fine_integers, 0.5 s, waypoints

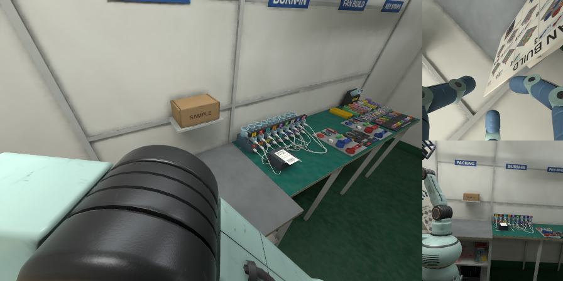R 435 375 366, 54 -42 -73, 8 89 -45, 44, tips 0 -30 147, 26 15 147, -26 15 147. Base. Camera 51 171 730, 71 -38 -59, -47 -88 0
43484,37466,36642,-776,24832,-6309,4372,0,-3022,14653,2565,1498,14655,-2556,1503,14659,0,0,0

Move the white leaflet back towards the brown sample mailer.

43460,37289,36710,-767,24834,-6292,4390,0,-3032,14651,2591,1525,14665,-2582,1529,14669,293,1281,1
